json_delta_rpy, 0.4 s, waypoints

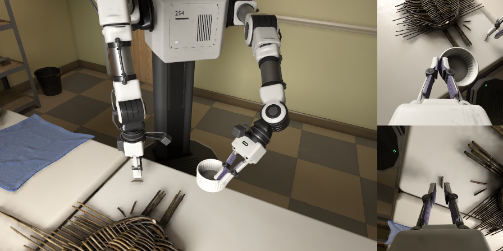R 539 -323 45, 0 2 -100, 96 -27 0, 18. L 715 -127 117, 17 -72 -67, -97 -23 0, 7. Camera 1154 -412 628, -77 31 -56, 35 94 4

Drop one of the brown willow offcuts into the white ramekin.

{"right": {"position": {"x": -2.4, "y": -4.3, "z": -9.9}, "rotation": {"roll": -0.9, "pitch": 0.0, "yaw": -0.2}}, "left": {"position": {"x": 0.1, "y": -0.2, "z": 0.8}, "rotation": {"roll": 0.0, "pitch": 0.5, "yaw": 0.5}, "grip": 0.00}}
